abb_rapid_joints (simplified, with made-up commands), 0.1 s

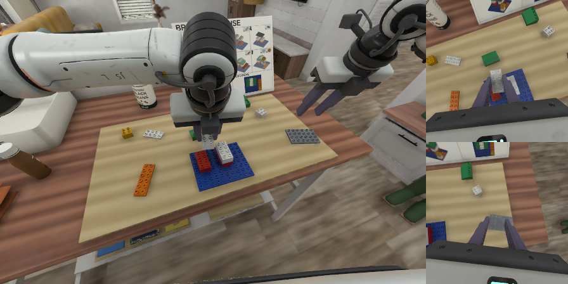R joints 87 63 -67 110 -99 96 47, 500 -321 120, 34 -2 -94, -5 -100 0, 44. L joints 99 11 -85 106 -102 96 97, 444 -14 97, 39 2 -92, 5 -100 0, 30. Torso joints 365. Base. Camera 148 -6 403, 66 -5 -75, -8 -100 0
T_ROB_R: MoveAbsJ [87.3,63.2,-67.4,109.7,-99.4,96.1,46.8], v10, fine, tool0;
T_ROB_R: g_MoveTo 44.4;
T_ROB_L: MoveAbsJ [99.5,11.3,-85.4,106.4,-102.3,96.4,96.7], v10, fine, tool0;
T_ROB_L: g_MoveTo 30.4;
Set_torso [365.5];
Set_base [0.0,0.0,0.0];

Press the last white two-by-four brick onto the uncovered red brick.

T_ROB_R: MoveAbsJ [87.3,63.2,-67.4,109.7,-99.5,96.1,46.8], v10, fine, tool0;
T_ROB_L: MoveAbsJ [100.9,10.3,-87.8,110.2,-99.9,98.4,109.0], v200, fine, tool0;
T_ROB_L: g_MoveTo 0.0;
Set_base [0.0,0.2,0.0];
